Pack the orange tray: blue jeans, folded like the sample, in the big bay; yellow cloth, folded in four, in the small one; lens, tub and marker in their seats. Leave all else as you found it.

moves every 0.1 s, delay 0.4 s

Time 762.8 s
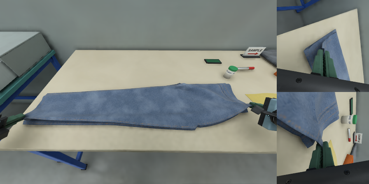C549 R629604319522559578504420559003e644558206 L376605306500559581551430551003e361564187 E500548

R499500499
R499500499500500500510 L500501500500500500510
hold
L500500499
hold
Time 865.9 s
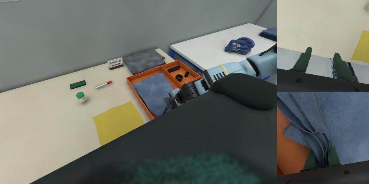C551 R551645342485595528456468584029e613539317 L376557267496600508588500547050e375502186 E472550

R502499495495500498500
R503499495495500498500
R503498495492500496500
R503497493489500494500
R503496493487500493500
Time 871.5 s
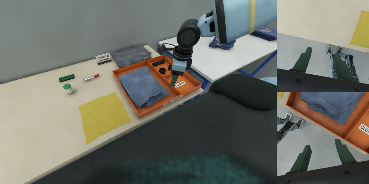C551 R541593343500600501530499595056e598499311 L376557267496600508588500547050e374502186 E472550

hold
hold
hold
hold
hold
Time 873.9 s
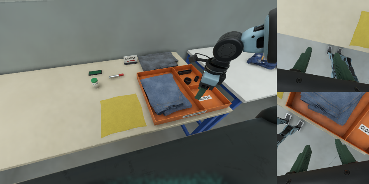C549 R569594329500600500553500585056e617500283 L389558295498600508597500524050e368503217 E486548

R516496502501506502500e516510486
R517497501501506502500e519514485
R518498500501506502500e518516485
R518499500501506503500e518516484
R518502499500506504500e518520485
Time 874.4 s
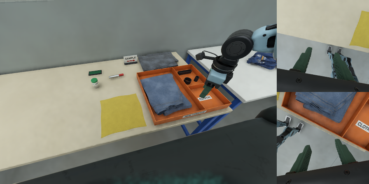C549 R575592330498600502559499581056e624503277 L389558295498600508597500524050e368503217 E486548

R516502499500506505500e517522485
R514507497499506505500e516526487
R510508498499505505500e516530488
R507509498498504506500e514533491
R503511498497503506500e512536495
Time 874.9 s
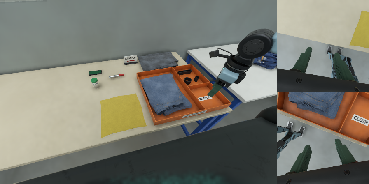C549 R585592330492600504567502574056e633514268 L389558296498600509597500524050e368503217 E486548

R497513499497502506500e509537499
R492514500498500506500e506539501
R487515500497499507500e503540506
R481513502497497507500e499539511
R476513503497495506500e495540515
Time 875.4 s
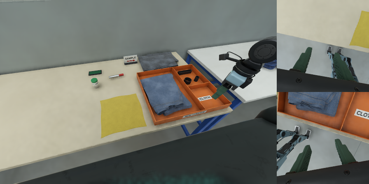C549 R588597329481598502572513568056e640531264 L389558295498600509597500524050e368503217 E486548

R471513504497493505500e492538519
R467507506498492504500e487532524
R464504507499490503500e483528528
R462504506499489502500e480525531
R460500507500488501500e477519533
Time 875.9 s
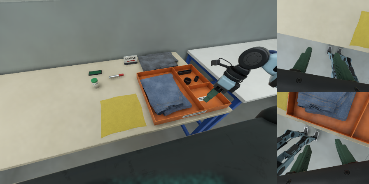C549 R578604329470595495566525571056e639552270 L389558295498600508597500524050e368503217 E486548

R459497509500487500500e474514535
R458496512501486500500e470509537
R455499514502485500500e466506538
R454499518502484501500e463501538
R454500520503483501500e460496536
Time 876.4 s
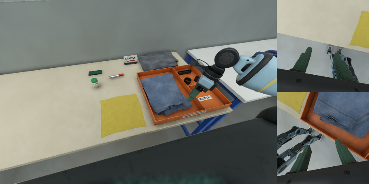C549 R558605333468594487549529582056e628564287 L389558295498600508597500524050e368503216 E486548

R455500521503484500500e459492533
R457498520504485499500e459488530
R461498518505485498500e461485527
R464495518506486497500e462482523
R468494517506487496500e463480519
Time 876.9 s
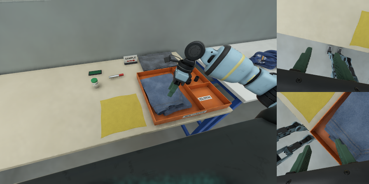C549 R534605342473594481523525594056e607564307 L389558295498600508597500524050e368503217 E486548

R471492516507488496500e465478515
R475492515507489495500e467478512
R478491514507490495500e470479510
R481491513506491495500e473480507
R484490513506493495500e475482505
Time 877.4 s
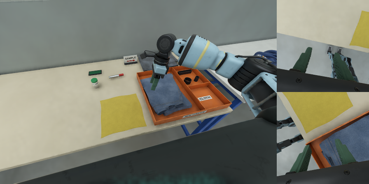C549 R515603352483597484498516599056e587554319 L389558295498600509597500524050e368503217 E486548

R487489512506494495500e479482503
R490491509505494496500e482485502
R492492508505495497500e486488501
R493492507504497498500e489490500
R496496504502498498500e492494500
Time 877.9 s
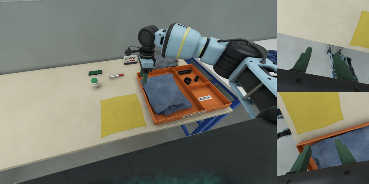C549 R504598359494600493482506598056e572544323 L389558295498600509597500524050e368503217 E486548

R498498503e495496500
R499499501501500499500
hold
hold
hold
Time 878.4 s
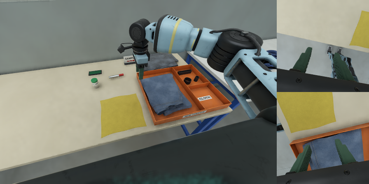C549 R500594363500600499476501597056e567539323 L389558295498600508597500524050e368503217 E486548

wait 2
L498500499501500499500
L497500498501499498500
L496501497501499497500e498502492
L495501496502499496500e499501490
L495500496503499495500e497504487
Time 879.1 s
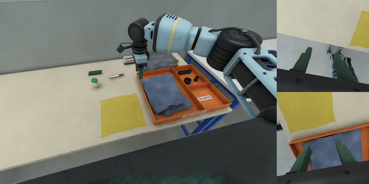C549 R500594363500600500476500597056e566539323 L389558295499600509597499524050e368503216 E486548

L495501495503498494500e496507486
L494501495504498494500e496507484
L494502495505498493500e495510483
L494501495506499491500e494513482
L495504495506499490500e494515482
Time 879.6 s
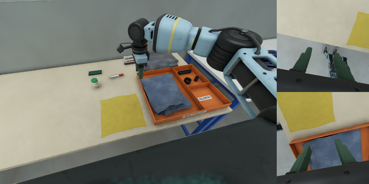C549 R500594363500600500476500597056e567539323 L386558293506599513596490527050e366505210 E486548

L497504497507499490500e494517482
L498504498507499489500e494518483
L500505499508500488500e494521484
L502505501509500488500e494523485
L505506503509501487500e494525488
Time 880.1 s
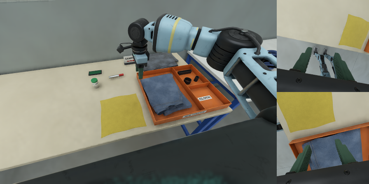C549 R500594363500600500476500597056e567539323 L384559291522595524592472527050e363513201 E486548

L506505506510501486500e494528490
L508506508511502486500e494530494
L510505511512503487500e494533497
L511505514512503488500e495533501
L513508518511504489500e494535509
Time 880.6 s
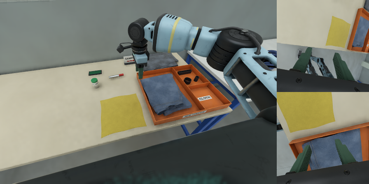C549 R500594363500600500476500597056e567539323 L385562292543581539582447520050e360525194 E486548

L515508521511506491500e495535515
L516509524512507493500e497534520
Re500502501 L519514527511509495500e498534526
L522514530510511498500e499531534
L527522531508513501500e501530541
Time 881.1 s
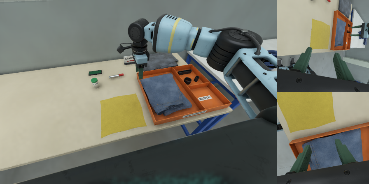C549 R500594363500600500476500597056e567539323 L392565300562560550570428500050e357544196 E486548

L530519531509515505500e505524545
L533526530507517508500e508519549
L535528528506518510500e511513551
L536528526505520513500e513508552
L536525524504520515500e516503552
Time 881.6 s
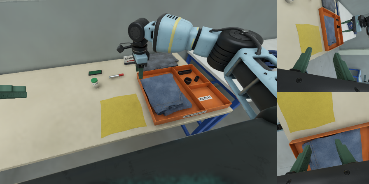C549 R500594363500600500476500597056e567539323 L405575316574551544565429472050e358560216 E486548

L534524521503520516500e518498550
L531521519504520518500e520492547
R500500500 L528519517503520519500e522488545
L524515515503520519500e524485542
L520513514503519519500e524483538
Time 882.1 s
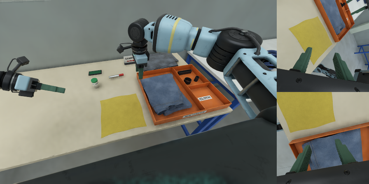C549 R500594363500600500476500597056e567539323 L424589329573565521563449442050e365564243 E486548

L516509514503517519500e524481534
L512507513503516519500e524481530
L509502512503515519500e524479526
L506500512503513518500e524479523
L503499511503512517500e522481519
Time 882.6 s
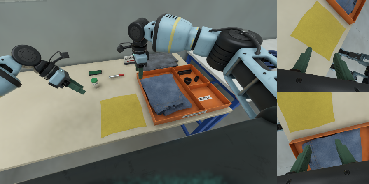C549 R500594363500600500476500597056e566539323 L436597337550586503551473418050e378556265 E486548

L501497510502511516500e520483516
L500495509502509514500e518484514
L499494508502507512500e516485511
L498494507502506511500e514487508
L499495505501505509500e512490507
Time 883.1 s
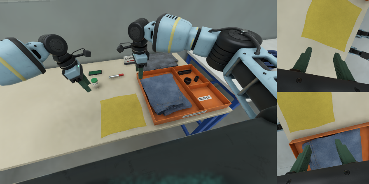C549 R500594363500600500476500597056e566539323 L439597344520598499535492407050e390546277 E486548

L499497504500503506500
L499497503500502504500
hold
hold
hold
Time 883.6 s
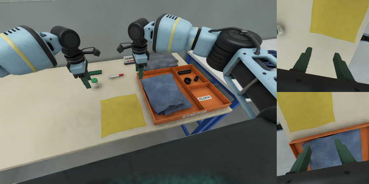C549 R500594363500600500476500597056e566539323 L438595347502600499525499403050e397540281 E486548

hold
R500501500 L500501500
R500509500499499500500e501520504 L500509500499500500500e498518503
R500521500498499500500e502544510 L500521500e494543508
R501532500498500499500e503559513 L500532500498500500500e492559511
R500529501e503558512 L500529501e493558510
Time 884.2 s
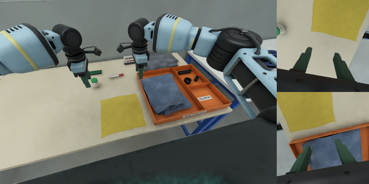C549 R500594363500600500476500597056e566539323 L438594347500600500524500403050e398539282 E486548

R500521500e501551509 L500521500e495551508
R500518499e500545507 L500517499e497545507
R500514500501500500500e498541506 L500514500501500500500e499541507
R500509501501500500500e496537506 L500509501502500501500e500537507
R500502500501500500500e495527504 L500502501e503526506
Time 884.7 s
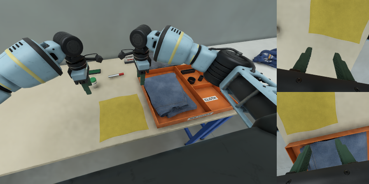C549 R503597353501600498475502597056e570555318 L441597337501600498524498403050e397555276 E486548

R500497500501500500500e496512501 L500497500e503511503
Le502501500
L500502500500500500500
hold
R499503500500500500497 L500503500500500500497
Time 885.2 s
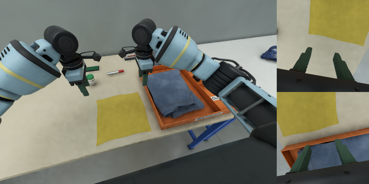C549 R504589347500600500475500597056e570560315 L442589331500600500524500403050e399560273 E486548

R498510503e500500500 L500510503e499500500
R496520507e500498501 L499520507499500500496e499499500
R495525510e498497501 L499525510e500498501
R494526510499500500500e496498501 L499526510e501498501
R493526509499500500492e494501500 L500525510500500499500e503501501
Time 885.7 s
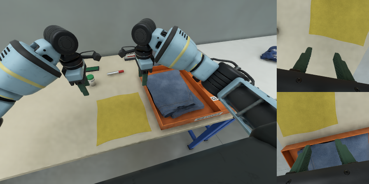C549 R504592348500600500475500597056e569561315 L442592332500600500524500403047e399561273 E486548

R494526509500500500491 L499526510499500499496
R494526510500500500500 L499527510
R494527510500500500497 L500527510
R494526510 L500526510500500500500
R494526509500500500497 L499526510500500500495
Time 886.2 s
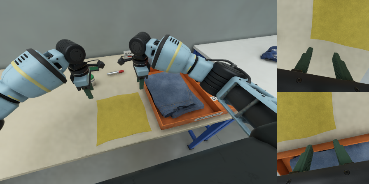C549 R501605353501600499475501597044e567561315 L442605337501600498524498403042e401561274 E486548

R494526509 L500526510
R494526509499500500500 L499526509499500500500
R496517507 L499517506
R499507503
hold
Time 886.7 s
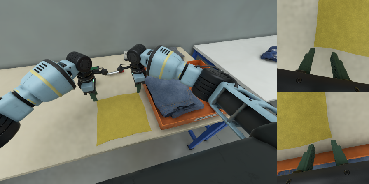C549 R497619358501600498475502597038e560566314 L442620343501600498524498403037e406566275 E486548

hold
R499505500 L500506500
R499510500 L500511501501500500500
R499513500500501500500 L500514500
R499512500 L500512500
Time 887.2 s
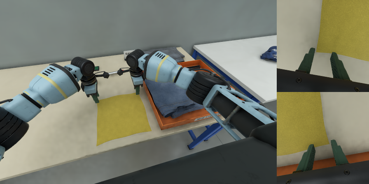C549 R497624360501600497475503597038e557567313 L442624344501600497524497403037e408568276 E486548

R499509500 L500509500
R499506500 L500506500
R500505500 L500504500
R500504499 L500504500
R500502500 L500503500
